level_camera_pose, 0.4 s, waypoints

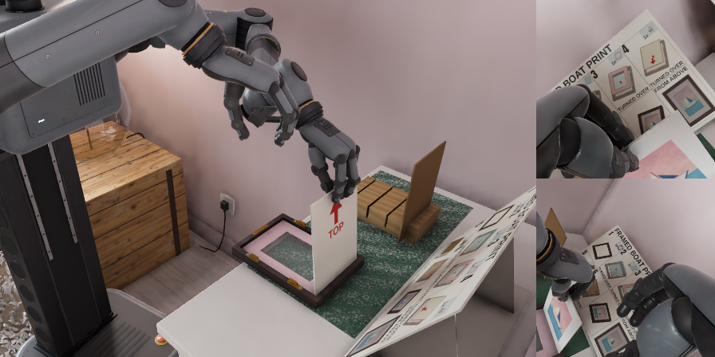R -4 299 617, 12 99 0, 99 -12 -11, 40, tips 17 19 124, 26 75 125, 6 75 125, -15 76 121. L 129 458 685, 15 98 -16, -72 21 66, 0, tips 17 -41 124, 24 -54 125, 6 -54 124, -14 -43 56. Base. Camera 666, 1 53 85, 100 -2 0
R499575404512599500599488489040t500500500i500500500m500500500r500500500 L532615421515598484428521566000t500500500i500500500m500500500r500500500 B500500500

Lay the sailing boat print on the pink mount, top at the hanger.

L528616425522595477430532564001t500503501i500497500m500497500
